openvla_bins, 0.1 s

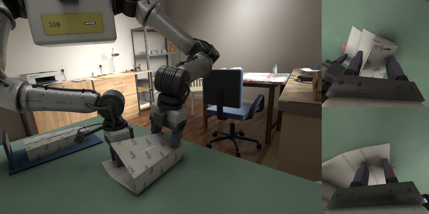R -124 157 587, 8 96 27, -51 -20 84, 37. L 14 90 571, -9 91 40, 78 31 -54, 60. Base. Camera 316, -8 -96 -27

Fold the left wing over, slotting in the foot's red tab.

128 128 128 128 128 128 102 128 129 129 127 129 126 163 128 128 128
